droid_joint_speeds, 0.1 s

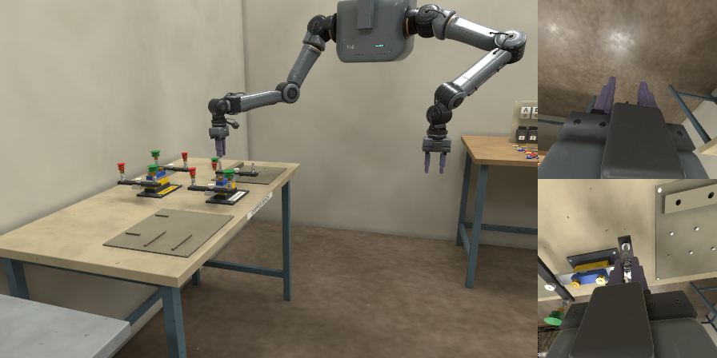R joints 24 14 26 61 -15 -89 60, 520 -499 157, -1 -1 -100, -97 -26 1, 16. L joints 38 69 -80 108 -54 -27 135, 301 371 137, 0 0 -100, 30 -96 0, 41. Torso joints 704. Base. Camera 1864 683 544, -79 -54 -28, -56 83 -3

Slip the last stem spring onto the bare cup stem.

[0.03, 0.02, -0.03, -0.09, 0.01, 0.05, 0.00, 0.93, 0.00, 0.00, 0.00, 0.00, 0.00, 0.00, 0.00, 0.56, 0.000, 0.000, 0.000, 0.00]
